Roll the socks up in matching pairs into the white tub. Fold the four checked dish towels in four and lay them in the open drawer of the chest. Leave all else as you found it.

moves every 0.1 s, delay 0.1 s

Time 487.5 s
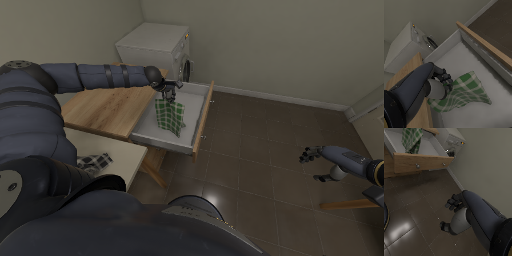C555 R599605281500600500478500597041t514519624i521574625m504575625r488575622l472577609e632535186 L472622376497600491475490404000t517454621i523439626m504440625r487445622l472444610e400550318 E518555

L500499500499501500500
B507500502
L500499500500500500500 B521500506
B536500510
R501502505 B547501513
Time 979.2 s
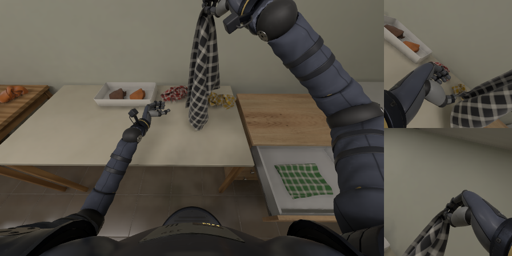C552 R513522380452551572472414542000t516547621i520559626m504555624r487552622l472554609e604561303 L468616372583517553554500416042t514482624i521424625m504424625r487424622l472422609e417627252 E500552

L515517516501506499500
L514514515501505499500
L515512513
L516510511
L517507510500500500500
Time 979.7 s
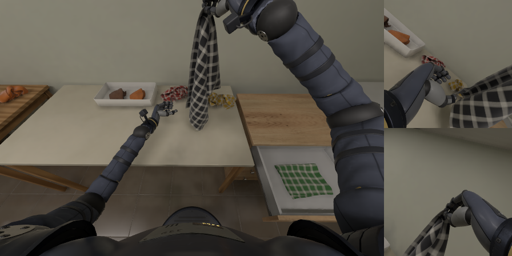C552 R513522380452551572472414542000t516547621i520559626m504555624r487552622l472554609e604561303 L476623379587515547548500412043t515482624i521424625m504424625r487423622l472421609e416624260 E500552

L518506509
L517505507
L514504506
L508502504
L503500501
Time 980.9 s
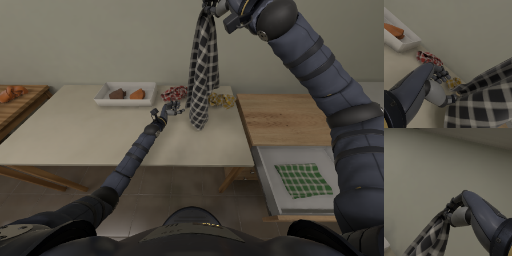C552 R513522380452551572472414542000t516547621i520559626m504555624r487552622l472554609e604561303 L484626384587515547548500412043t515482624i521424625m504424625r487423622l472421609e426626265 E500552

hold
hold
hold
hold
hold
hold
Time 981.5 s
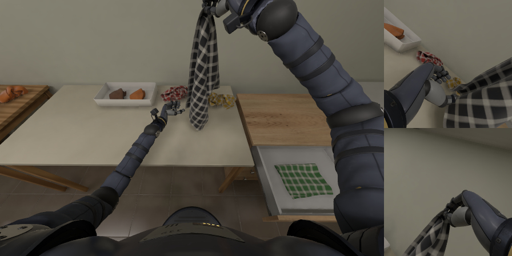C552 R513522380452551572472414542000t516547621i520559626m504555624r487552622l472554609e604561303 L484626384587515547548500412043t515482624i521424625m504424625r487423622l472421609e426626265 E500552

hold
hold
hold
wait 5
L504501502r500501500l500501500
L509502504t500499500r500502500
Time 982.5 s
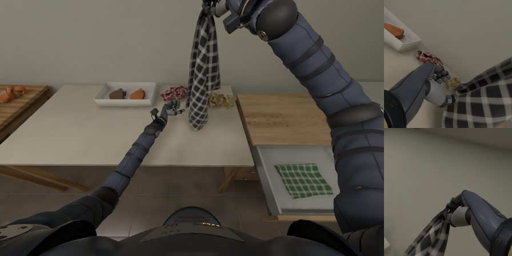C552 R513522380452551572472414542000t516547621i520559626m504555624r487552622l472554609e604561303 L485626384587515547548500412043t515482624i521424625m504424625r487423622l472421609e426626265 E500552

L513502506t500495500i500502500m501501500
L514502508t500498500m500502500r500502500l500502500
L515503508t500493499i500503500m500502500
L515503508500500499500t499500500i500501500l500502500
L513503506t500496500i500501500r500505500l500505500
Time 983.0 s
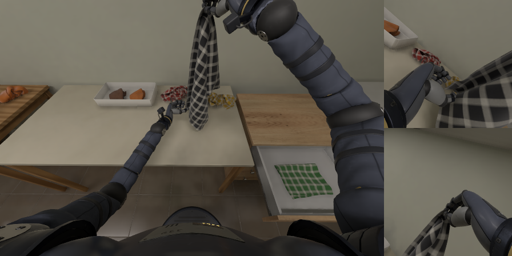C552 R513522380452551572472414542000t516547621i520559626m504555624r487552622l472554609e604561303 L492627387587515547548500412036t515477624i521427625m504426625r487426622l472423609e432625269 E500552

L510502505500500500500t500503500r500501500l500501500
Lt500502500l500499500
L501500501
Li500499500
hold
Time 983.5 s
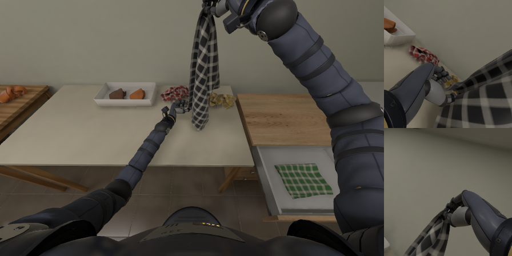C552 R513522380452551572472414542000t516547621i520559626m504555624r487552622l472554609e604561303 L495628389587515547548500412038t515479624i521427625m504426625r487427622l472424609e436625271 E500552

hold
hold
hold
Lt500496500i500504500m500505500r500506500l500506500
hold
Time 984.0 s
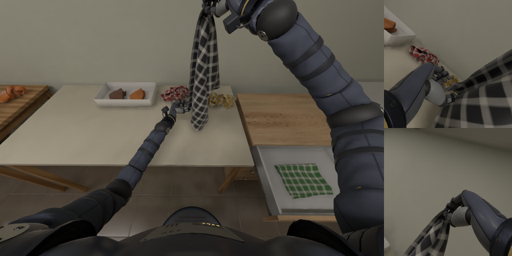C552 R513522380452551572472414542000t516547621i520559626m504555624r487552622l472554609e604561303 L495628389587515547548500412038t515479624i521426625m504426625r487427622l472424609e436625271 E500552

Lm500505500r500506500
Lt500497500i500504500m500505500r500506500l500505500
Lt500497500m500505500r500506500l500505500
Lt500497500i500504500m500505500r500506500l500505500
Lt500497500i500504500m500505500r500506500l501505500
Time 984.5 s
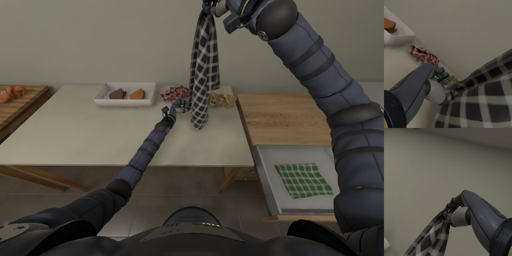C552 R513522380452551572472414542000t516547621i520559626m504555624r487552622l472554609e604561303 L495628389587515547548500412025t515474624i521433625m504435625r487437622l472433609e436625271 E500552

Lt500497500m500505500r500506500l501505500
Lt500496500i500504500m500505500r500506500l500505500
Lt500496500i500504500m500505500r500506500l500505500
Lt500496500i500504500m500505500r500506500l500505500
Lt500496500i500504500m500505500r500506499l500505500
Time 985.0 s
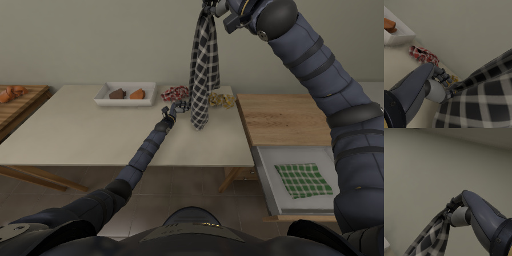C552 R513522380452551572472414542000t516547621i520559626m504555624r487552622l472554609e604561303 L495628389587515547548500412012t515468624i521439625m504443625r487447622l472442609e436625271 E500552

Lt500496500i500504500m500505500r500506499l500505500
Lt500496500i500504500m500505500l500505500
Lt499496500i500504500m500505500l500505500
Lt499496500i500504500m500506500l500505500
Lt500496500i500504500
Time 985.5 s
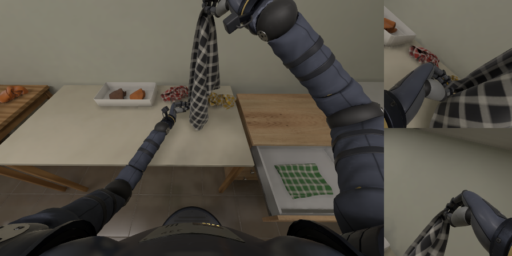C552 R513522380452551572472414542000t516547621i520559626m504555624r487552622l472554609e604561303 L495628389587515547548500412001t515463624i521444625m504450626r487453621l472449609e436625271 E500552

Lt500495500i500505500
Lt500493500i500505500
Lt500492500i500506499
Lt500492497i499504498m501503498
Lt502476490i498513495m501508496
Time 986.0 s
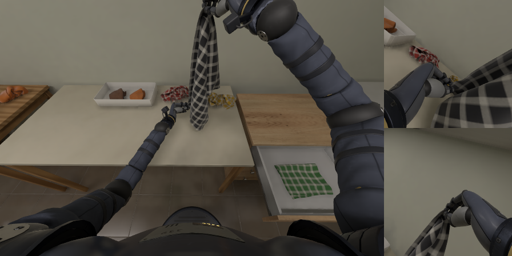C552 R513522380452551572472414542000t516547621i520559626m504555624r487552622l472554609e604561303 L495628389587515547548500412000t516462626i522448626m503451627r487453621l472451609e436625271 E500552

Lt504462480i497521490m502511493
Lt505456475i498524488m502513492
Lt505459476
Lm502508495
hold
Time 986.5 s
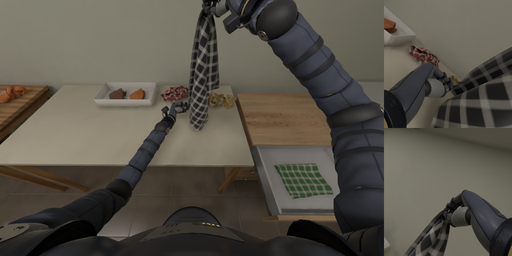C552 R513522380452551572472414542000t516547621i520559626m504555624r487552622l472554609e604561303 L495628389587515547548500412000t515454623i522447626m503456623r487453621l472451609e436625271 E500552

Lt505465478
hold
hold
hold
hold
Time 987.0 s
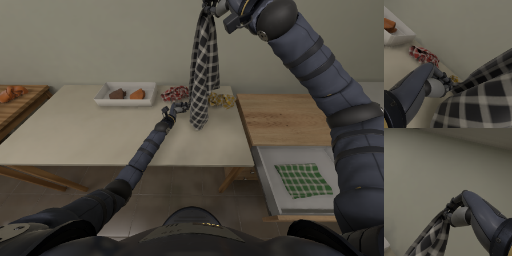C552 R513522380452551572472414542000t516547621i520559626m504555624r487552622l472554609e604561303 L495628389587515547548500412000t515454623i522447626m504456624r487453621l472451609e436625271 E500552

hold
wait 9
R501501501 L493497500501500503500
R502501501499499499500 L485495500502500506500
R503502502 L481494501503500507500
R503502502 L482494501503500507500
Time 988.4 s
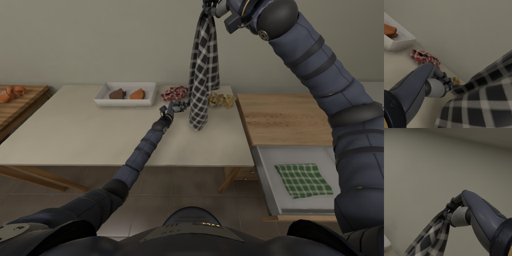C552 R514522381452552571471414543000t516547621i520559626m504555624r487552622l472554609e604560303 L491627389586519548548504412000t515454623i522447626m504456624r487453621l472451609e433624271 E500552

R503503502499499500500 L481493501503500507500
R503503503499499499500 L480492501503500508500
R503504503500499499500 L479491502503500508500
R502505503499499499500 L478490502503499509500
R503505504 L477490502504499510500
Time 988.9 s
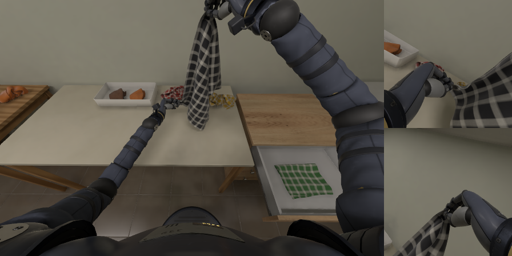C552 R515525382452553569469415544000t516547621i520559626m504555624r487552622l472554609e606559301 L479623391582530550547517413000t515454623i522447626m504455624r487453621l472451609e422621271 E500552

R504505504499499500500 L476490502504500510500
R504507504499498499500 L474488503504500510500
R503508505 L473487503504500511500
R503508505499499499500 L473486503505500512500e473484503
R503509505499498499500 L472486503505499513500e473483503
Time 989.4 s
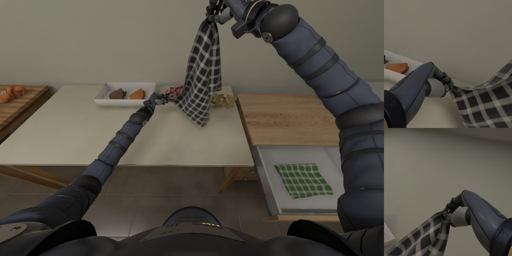C552 R517528385451555568467416544000t516547621i520559626m504555624r487552622l472554609e607559301 L466618392575540552542531415000t515453623i522447626m504455624r487453621l472451609e412617272 E500552

R502508506499498499500 L471483504505499513500e475482502
R502510506 L471483504505500513500
R502511506499498499500 L470482504505500513500
R502514507498498499500 L470481505505500513500
R502513507499498499500 L471479506505499514500t505466479
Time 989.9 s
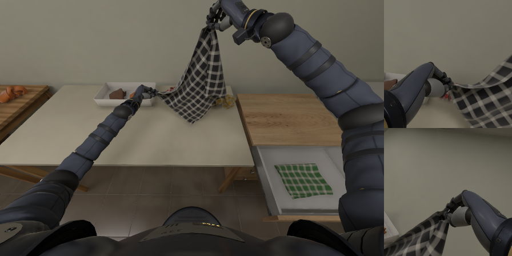C552 R518534388450557564464418545000t516547621i520559626m504555624r487552622l472554609e608559300 L450609394563552557533548419000t515453623i522447626m504455624r487453621l472451609e398607273 E500552

R502514508499498499500 L471479506505499514500
R503515508499499499500 L472479507505500513500
R502516508499499499500e502495499 L472478507505500513500
R501517508499498499500e501494500 L474478507504499513500
R501516508499498499500e499498501 L476478507504499513500
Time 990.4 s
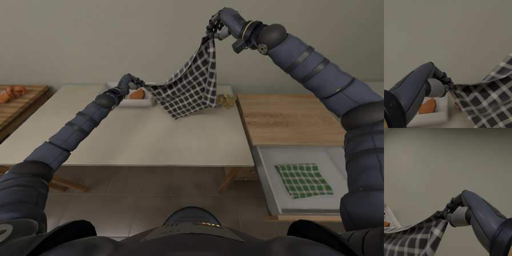C552 R519543393449560561461420546000t516547621i520559626m504555624r487552622l472554609e609557300 L432597399546562564519563425000t515453623i522447626m504455624r487453621l472451609e386590275 E500552

R501517508499499499500e499498501 L478478507505500512500
R501518509499499499500e498497502 L480479506505500512500
R501517509499499499500e498496502 L482480505504499511500
R500518509499498499500e497497502 L484480504503499510500
R500518508e496499503 L485481504503500510500
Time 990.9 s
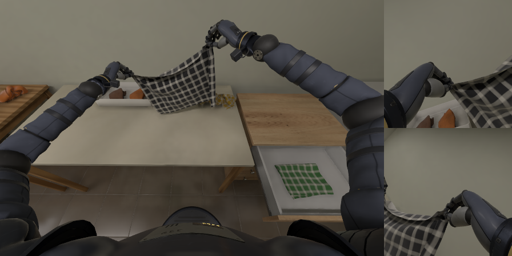C552 R519552397448562559459421546000t516547621i520559626m504555624r487552622l472554609e608555300 L422586402533565569506571430000t515453623i522447626m504455624r487453621l472451609e381580277 E500552

R499519508499499500500e495503504 L487481504504500509500
R499520509e493510505 L488482504503499508500
R498518510499499499500e491516505 L490482504503500508500
R498518509499499499500 L490482503503500508500
R498518508499499499500 L491483503503500507500
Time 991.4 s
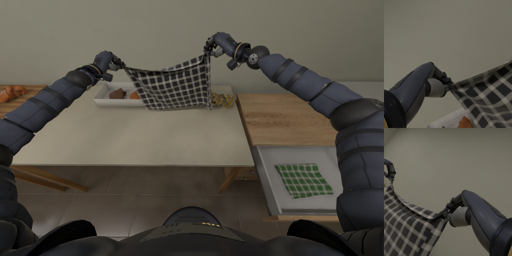C552 R519562402448564557457423547000t516547621i520559626m504555624r487552622l472554609e605559302 L415577404522565573494575434000t515453623i522447626m504455624r487453621l472451609e378570278 E500552

R498518508 L492483503503500507500
R499517508 L493485502502499507500
R500511505 L495491501
R500503501500500500500
L500499500
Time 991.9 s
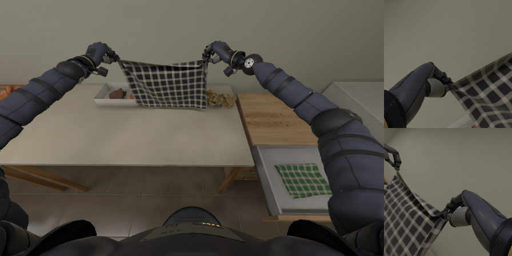C552 R518570405448564556456423547000t516547621i520559626m504555624r487552622l472554609e600569304 L411570405515564575487576437000t515453623i522447626m504455624r487453621l472451609e377564278 E500552

hold
hold
hold
R501507505 L500508504500499500500
R501514509 L499515507500498500500
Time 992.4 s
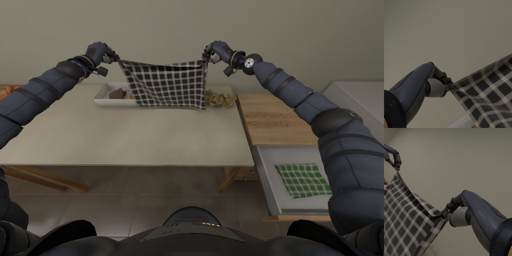C552 R518570405448564556456423547000t516547621i520559626m504555624r487552622l472554609e600569304 L411570406515564575488577437000t515453623i522447626m504455624r487453621l472451609e377564278 E500552

R501519509 L499519508500498500500
R501518507 L499517506501497500500
R501517505 L498517503501497501500
R501515502 L499516501500497501500
R501514501500499500500 L500514500500497500500
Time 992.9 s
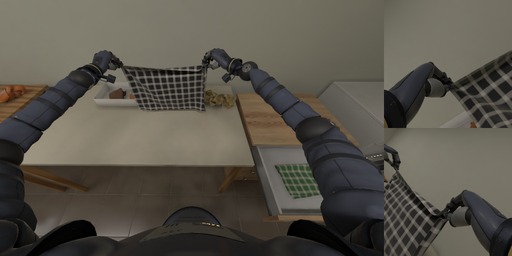C552 R518579409448564556456424547000t516547621i520559626m504555624r487552622l472554609e594578304 L410580409511564576490577437000t515453623i522447626m504455624r487453621l472451609e381573280 E500552

R501515499 L501515499500497500500
R501515496499499499500 L500515496
R500514490499499498500 L500513490499499500500
R500512483499499498500e514499493 L499512483498500500500
R499512478498498498500e518497490 L499512478
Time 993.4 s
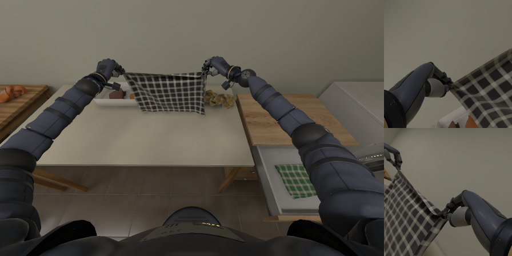C552 R518588405448566554453425547000t516547621i520559626m504555624r487552622l472554609e595583301 L410588405509565575492576435000t515453623i522447626m504456624r487453621l472451609e382582276 E500552

R499512476e518498490 L499513477499500501500
R499515477498498499500e518499489 L499514477498500500500
R500515478498498498500e516498490 L500515478498500500500
R500514478498498498500e515498490 L499516478498500501500
R499514476498498498500e515497490 L499516476498500500500
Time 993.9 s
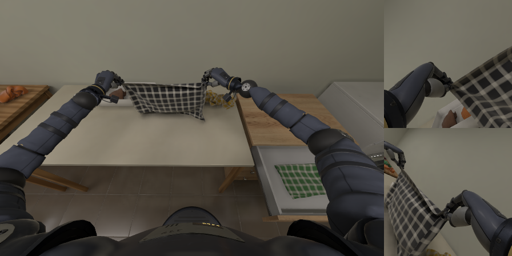C552 R518596394448569550450428548000t516547621i520559626m504555624r487552622l472554609e603582297 L410596394508567573492574433000t515453623i522447626m504456624r487453621l472451609e379586267 E500552

R499516475498498498500e515495491 L499515475498500500500
R499516475499498498500e515493491 L500516475498500500500
R499517475498498499500e514491492 L500517476498500500500
R499518475498498498500e513488493 L499519476498500501500
R499519475498497498500e511483495 L499520475498500501500
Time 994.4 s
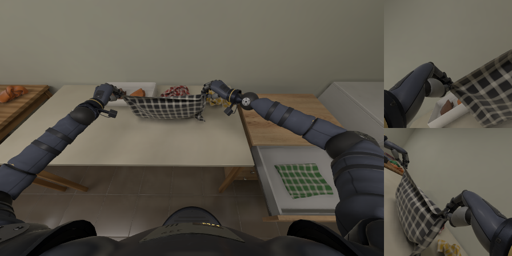C552 R518606379449573546445432548000t516547621i520559626m504555624r487552622l472554609e612578291 L409606379508570571492571430000t515453623i522447626m504456624r487453621l472451609e375591253 E500552

R499519475498497498500e509479500 L499521475498500500500
R499521476498498498500e507485499 L499522476498500500500
R499522477498498498500e505493497 L499523477498500500500
R499524477498497498500e504499496 L500523477498500500500
R500523477498497497500e504503495 L500523478498500501500
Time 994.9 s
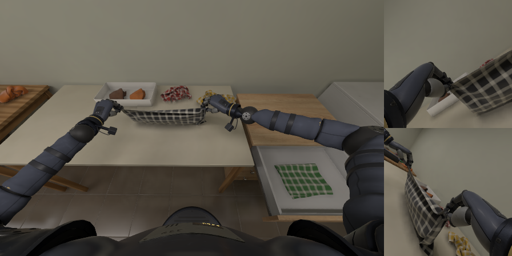C552 R517618366450576541441435548000t516547621i520559626m504555624r487552622l472554609e616571290 L409618366508572568492569428000t515453623i522447626m504456624r487453621l472451609e376596240 E500552

R500524477498497497500e504505494 L500524478497500501500
R499523477498497498500e503507494 L499524478
R499523478498498498500 L499523478498500500500
R499523478498498498500 L499523478498500500500
R499522479498498498500 L499522479498500500500
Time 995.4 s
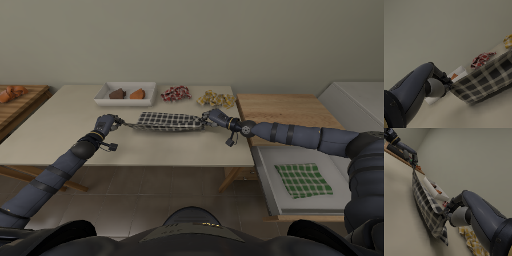C552 R517629355451579537436439547000t516547621i520559626m504555624r487552622l472554609e617574288 L408629355508575566491566426000t515453623i522447626m504456624r487453621l472451609e379600231 E500552

R499522479498498498500 L499522479498500500500
R499520480498497498500 L499521480498500501500
R500520480498497497500 L500520480498500501500
R500518481498498497500 L500519481498500500500
R499518481498498497500 L500519481498500500500
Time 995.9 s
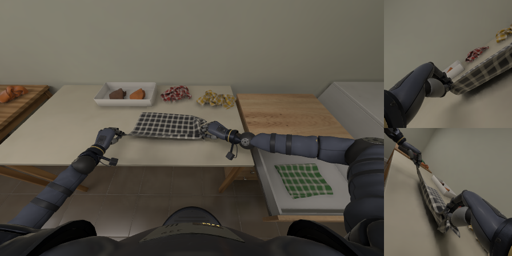C552 R517641344453583532432444546000t516548621i520559626m504555624r487552622l472554609e618577285 L408641344507577563491564423000t515453623i522447626m504456624r487453621l472451609e383604220 E500552

R499518482499498497500 L499518482
R499516483499498497500 L499517483498500500500
R499515484498498498500 L499516483
R499515484498498498500 L499515484498500501500
R500514484498498497500 L499514484
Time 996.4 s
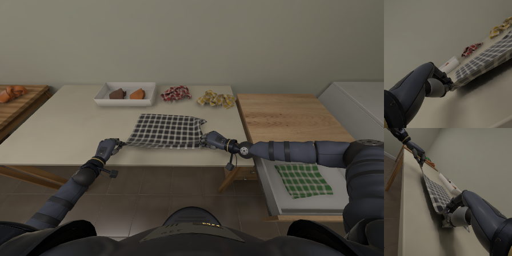C552 R517650334456586527428448546000t516548621i520559626m504555624r487552622l472554609e618579285 L408650334507579561491561421000t515453623i522447626m504456624r487453621l472451609e388606211 E500552

R500513485499498497500 L500513485499500500500
R500512486499499498500 L500513485499500500500
R499512486498499498500 L500511486498500500500
R499510486498499497500 L499511487
R499510487498499497500 L499510487499500500500
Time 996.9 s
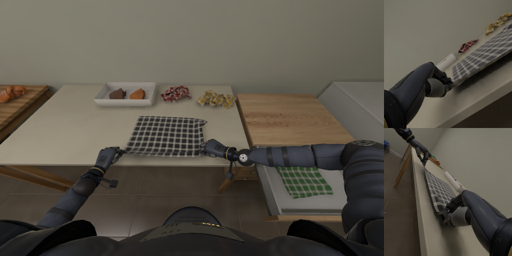C552 R516657325460589523424454545000t516548621i520559626m504555625r487552622l472554609e617580286 L407658325507581559491559420000t515453623i522447626m504456623r487453621l472451609e393607203 E500552

R499510487499498497500 L500510487499500500500
R500510487499498498500 L500510487
R500509488499499498500 L499509488499500501500
R500505493 L499506492
R500502498499500499500 L500502497
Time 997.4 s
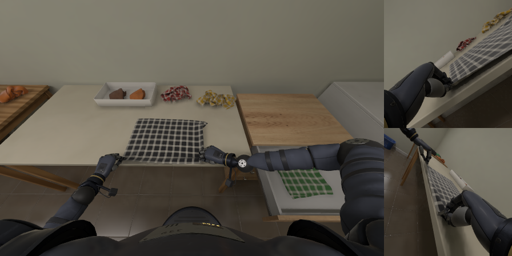C552 R516662320463591521421457544000t516548621i520559626m504555625r487552622l472554609e616580287 L407662319506582557490558419000t515453623i522447626m504456623r487453621l472451609e396608199 E500552

R500500500
hold
hold
R500500498 L500500498
R501500496 L499500496
